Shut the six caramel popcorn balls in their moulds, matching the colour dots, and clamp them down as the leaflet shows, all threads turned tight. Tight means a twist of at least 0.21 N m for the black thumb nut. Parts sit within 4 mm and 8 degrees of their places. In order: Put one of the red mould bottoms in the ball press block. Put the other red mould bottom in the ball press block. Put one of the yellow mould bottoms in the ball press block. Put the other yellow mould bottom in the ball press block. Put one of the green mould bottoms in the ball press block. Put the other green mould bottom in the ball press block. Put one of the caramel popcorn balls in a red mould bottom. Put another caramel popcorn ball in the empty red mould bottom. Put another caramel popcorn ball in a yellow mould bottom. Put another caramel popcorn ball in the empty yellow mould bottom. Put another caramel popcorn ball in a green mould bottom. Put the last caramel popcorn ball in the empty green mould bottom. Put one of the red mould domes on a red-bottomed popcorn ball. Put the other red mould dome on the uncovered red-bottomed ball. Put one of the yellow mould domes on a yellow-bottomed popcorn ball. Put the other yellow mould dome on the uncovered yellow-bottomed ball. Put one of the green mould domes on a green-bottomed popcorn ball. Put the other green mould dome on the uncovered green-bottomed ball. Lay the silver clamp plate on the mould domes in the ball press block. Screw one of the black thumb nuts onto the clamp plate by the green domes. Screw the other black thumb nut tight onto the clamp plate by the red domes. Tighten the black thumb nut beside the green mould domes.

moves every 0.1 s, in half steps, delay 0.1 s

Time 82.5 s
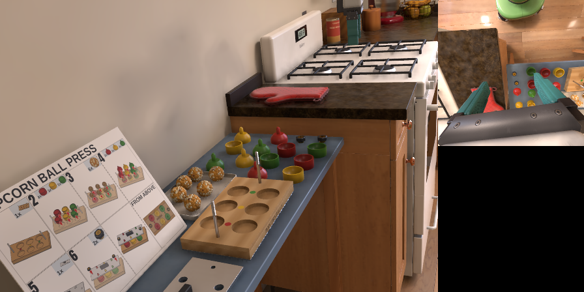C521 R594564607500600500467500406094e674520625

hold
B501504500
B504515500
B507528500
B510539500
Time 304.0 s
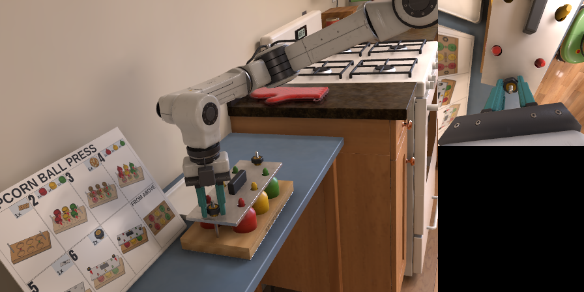C521 R480622477500600500600500492029e528561544

R502498498498542500500
R502498498500520500500
R500500500
hold
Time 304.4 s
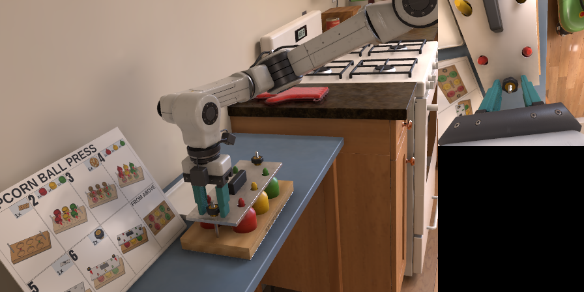C521 R480622477500600500590500456043e530564543

hold
hold
hold
R500498500500456500500
R500498500500412500500
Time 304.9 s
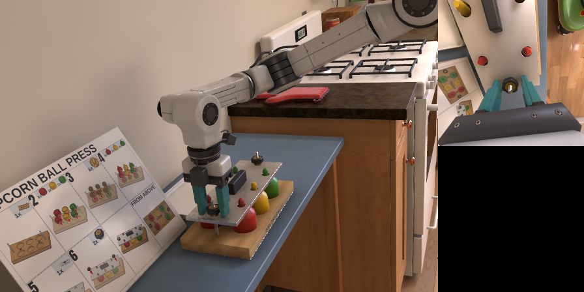C521 R480622477500600501591500459043e530564543

R500500500500396500500
R502500500500394500500
R502498500500394500500
R502498500500394498500
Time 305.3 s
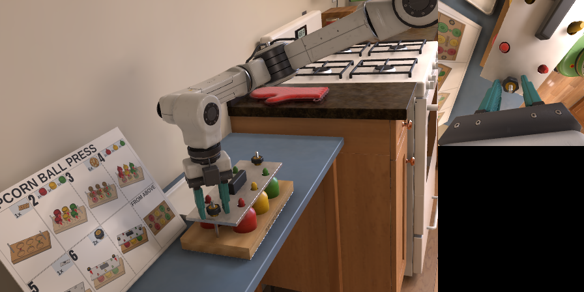C521 R480622477500600500594500534043e528559545

R500500500500394500500
R500500500500394500500
R500498500500394500500e496486501
R500498500500394500500
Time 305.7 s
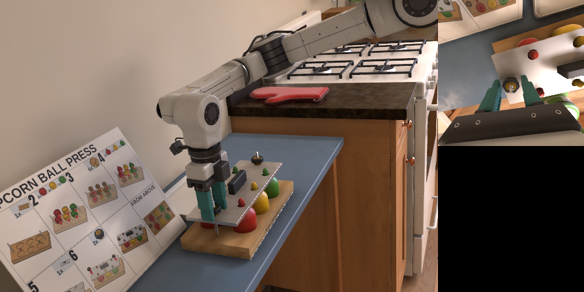C521 R481622477500600500543500590043e526554545

R500500500500396500500
R500500500500396500500
R500498500500394500500
R500498502500394500500
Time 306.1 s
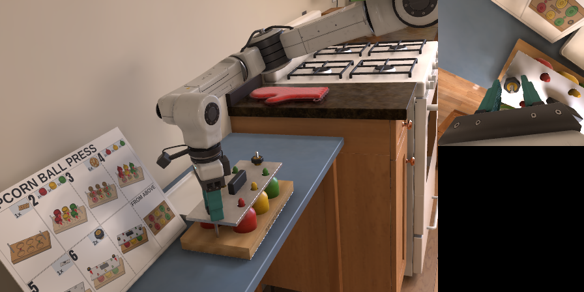C521 R480622477500600500467500594043e525551545

R500500500500394498500
R500500500500394500500
R500498500500394500500e498492500
R500498500500394500500
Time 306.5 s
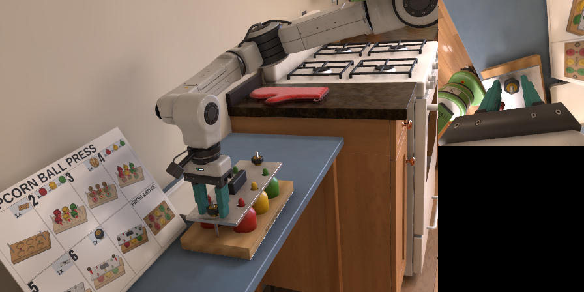C521 R480622477500600500410500543043e524547545

R500500500500394500500
R500500500500394500500
R500498500500394500500
R500500500500394500500
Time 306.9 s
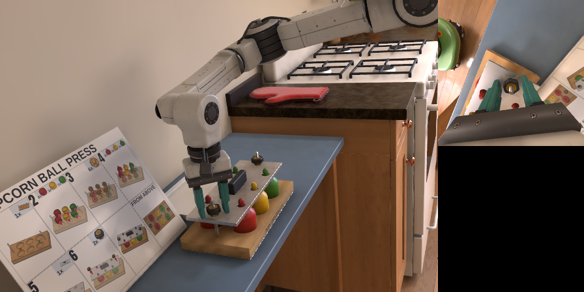C521 R480622477500600500406500466043e523544545

R500498500500394500500
R500498498500394500500
R502500498502394500500e498498498
R502500500502394500460
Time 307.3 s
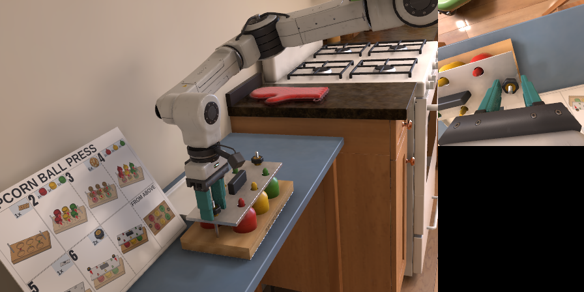C521 R480622477500600500457500410043e523542545

R500500500500394498460
R500498500500402498460
R500498500500438500500
R500498500500478502466
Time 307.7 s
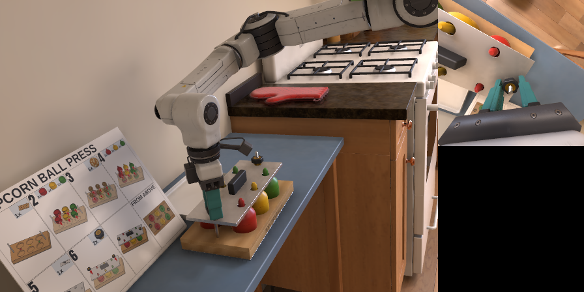C521 R480622477500600501528500404031e522540544

hold
R500498498500500500500
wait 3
R501498496500548500500
R501498496500594500500
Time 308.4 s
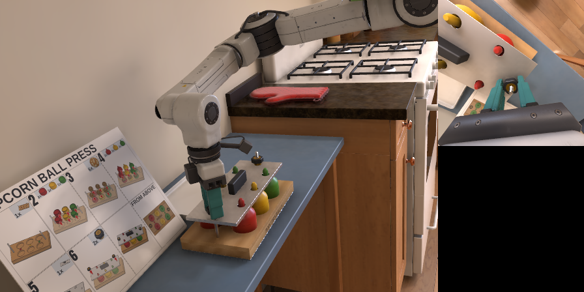C521 R480622477500600501533500405030e522540545

R501498496498612500500
R500498498498614502500
R500498498500614502500e504514503
R500498498500614500500
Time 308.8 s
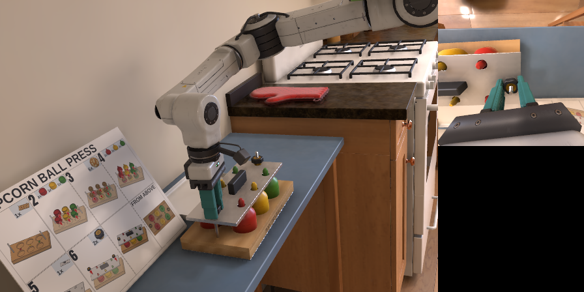C521 R480622477500600500460500408030e522541545

R500498498498614500500
R500498498498614502500
R500498498500612502500
R502498498500612500500
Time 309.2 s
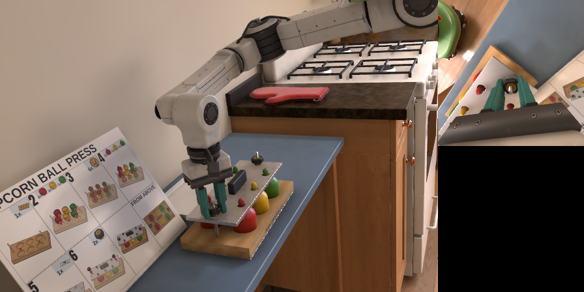C521 R480622477500600500405500469030e523544545

R502500498500612500500e508520503
R502500498500612502500
R502500498500612502500
R502500498500612500500
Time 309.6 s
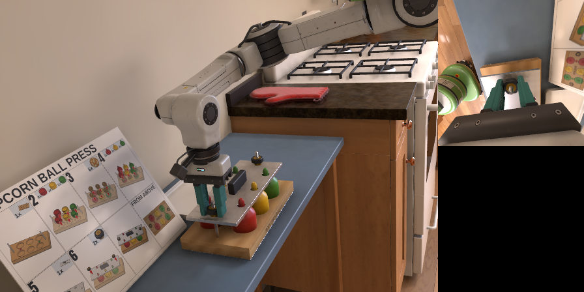C521 R480622477500600500413500549030e524547545

R504500499500614500500
R504500499500614500500
R504500499500612500500
R504500499498612500500e508524501
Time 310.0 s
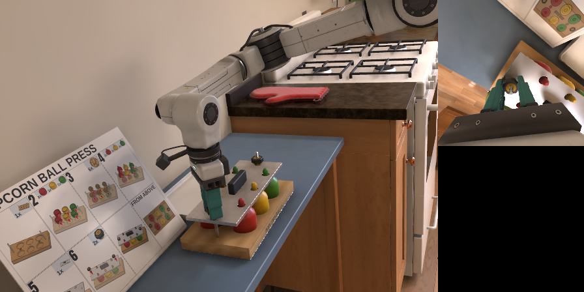C521 R480622477500600501478499598030e525550545

R505500497498612500500
R503500496500612500500
R502500498500612500500
R502500498500612500500e509528495
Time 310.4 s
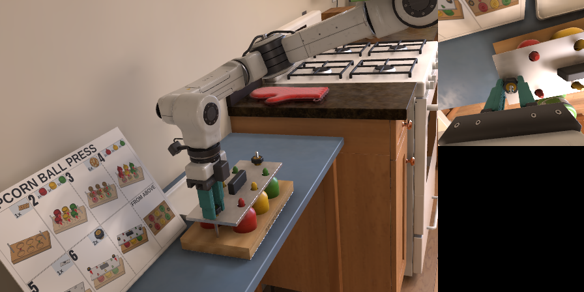C521 R480622477500600500557500582029e526554545

R502500498500612500500
R503500496500612500500
R503500496500612500500
R503500496500606502514
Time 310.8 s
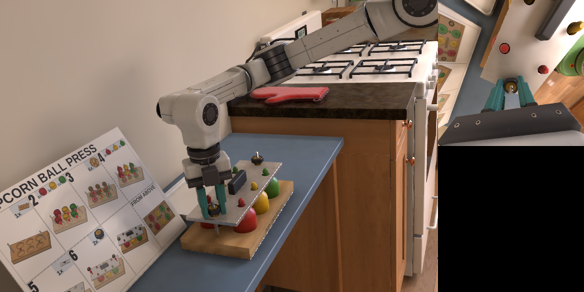C521 R480622477500600501599500513029e528560544

R502500498500576502500
R502500498500542500500
R502500498500516500500
hold
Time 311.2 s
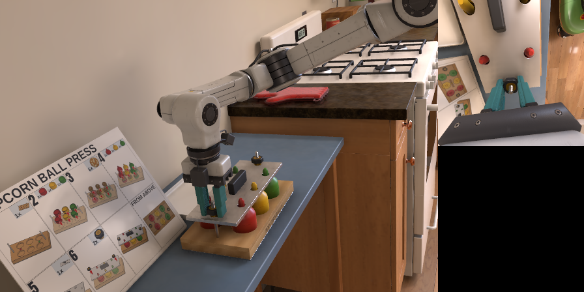C521 R480622477500600501590500457029e529563544

R500498500500500500500
hold
hold
R500500500
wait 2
R502500500500454500500
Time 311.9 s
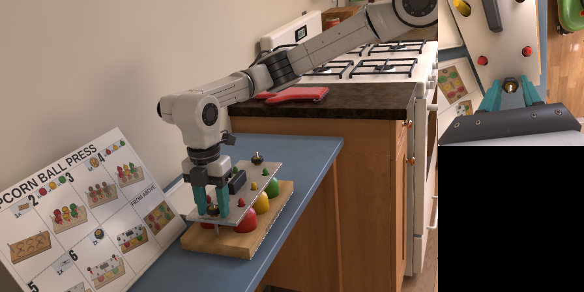C521 R480622477500600500590500456043e529563543

R502500500500408500500
R500498500500390500500
R500498500500388500500
R500498500500386500500
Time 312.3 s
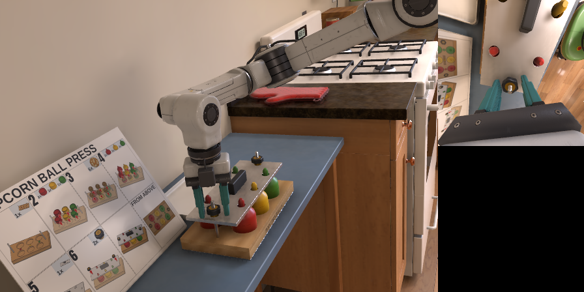C521 R480622477500600501600500508043e528560544

R500500500500386500500
R502500500500388500500e496486501
R500498500500388500500
R500498500500388500500
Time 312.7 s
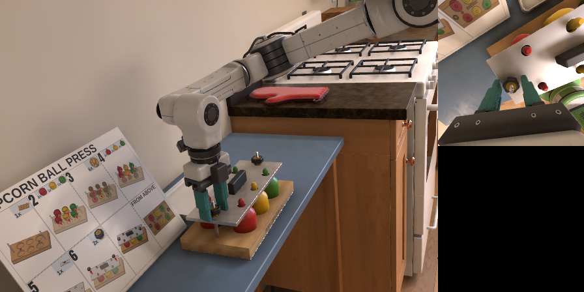C521 R480622477500600501561500579043e526555545

R500500500500388500500
R500500500500388500500
R500500500500388498500
R500498500500388500500
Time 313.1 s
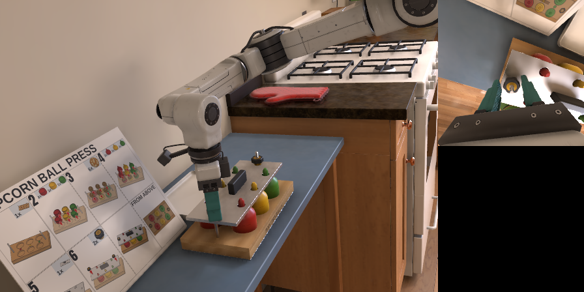C521 R480622477500600500482500598043e525551545

R500498500500386500500e498490502
R500498502500386500500
R500500500500388500500
R500500500500388500500
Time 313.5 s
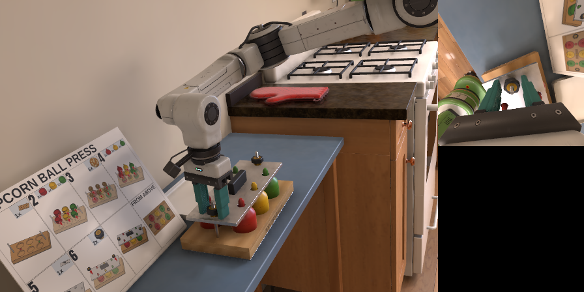C521 R480622477500600500415500553043e524547545

R500500500500388500500
R500498500500388500500
R502498500500388500500
R500498500500386500500
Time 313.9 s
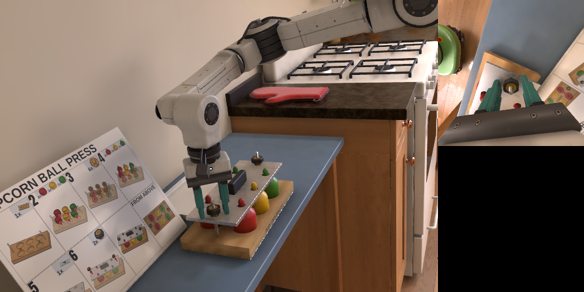C521 R480622477500600500404500473043e523544545

R500500500500386500500e496492497
R500500498502388500500
R500498498502388500460
R500498500500388498460
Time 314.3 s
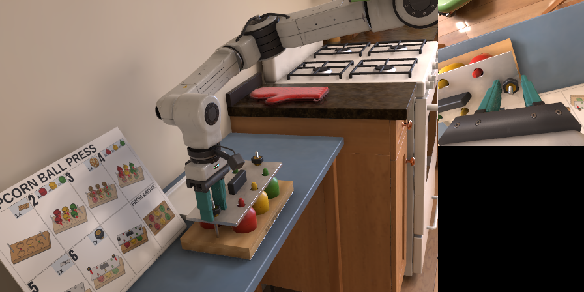C521 R480622477500600500456500410043e522542545

R502500500500396498460
R502500500500434500500
R500500500500474500462
hold
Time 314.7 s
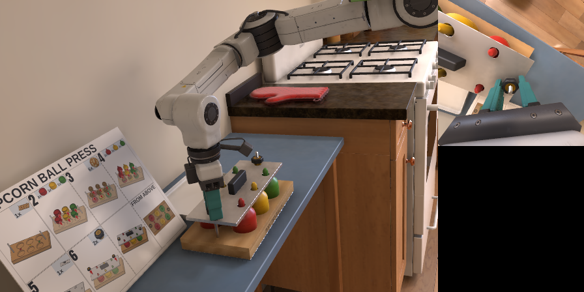C521 R480622477500600500523500403031e522540545

hold
hold
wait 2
R501500496500548502500e504510503
R501500496500594502500
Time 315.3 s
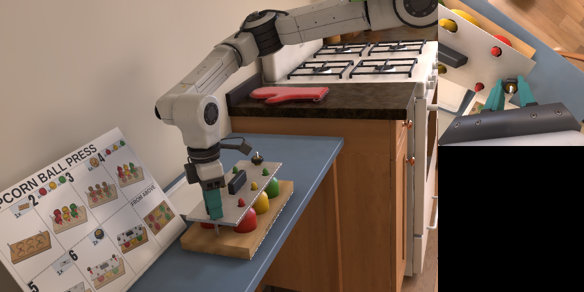C521 R480622477500600500522500403030e522540544

R500500498500612500500
R500500498498614500500
R500500498498616500500
R500500498500614500500
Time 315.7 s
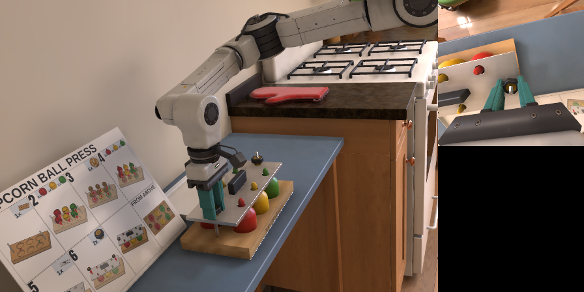C521 R480622477500600500445501417030e522542545

R500500498500612502500e506518503
R500500498500612502500
R500500498498614502500
R502500498498612502500
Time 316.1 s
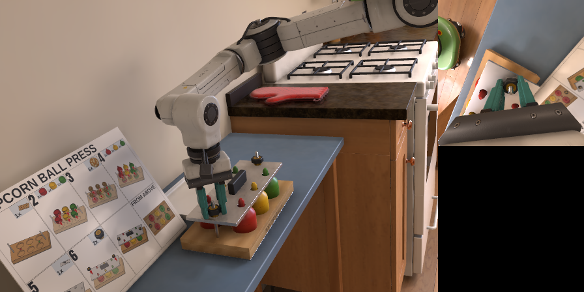C521 R480622477500600501401500485030e523545545

R502500500500612500500
R502500500500612500500
R502500498500612500500
R502500498500612500500
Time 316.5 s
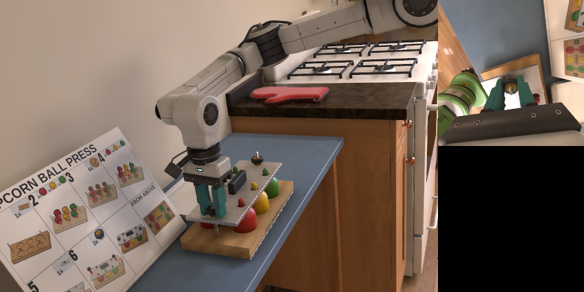C521 R480622477500600500423500563030e524547545

R504500499500614500500e506524499
R504500499500614500500
R504500499500612500500
R504500499498612500500
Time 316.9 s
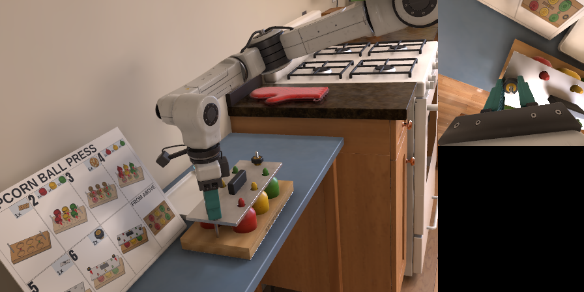C521 R480623477500600500495499600030e525551545

R502500498498612500500
R503500496500612500500
R503500496500612500500
R503500496498612500500
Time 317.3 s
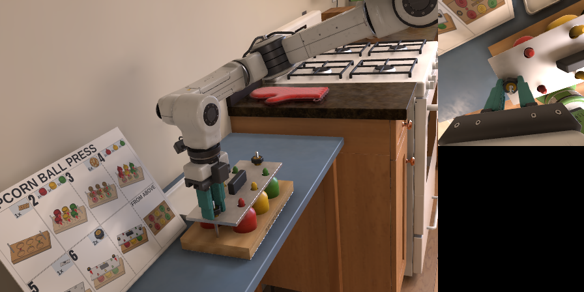C521 R480623477500600501571500571029e526555545

R503500496498612500500
R503500496498606500514e511530496
R503500496500576502500
R503500496500542502500
